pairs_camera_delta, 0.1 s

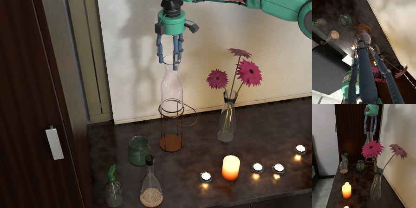R 61 -164 1467, 3 77 63, -27 -61 75, 69. Camera 1293, -3 -77 -64

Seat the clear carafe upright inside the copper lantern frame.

position x=-1 y=-9 z=+19 rotation rx=+0.5 ry=-0.1 rz=+0.2 grip=-10
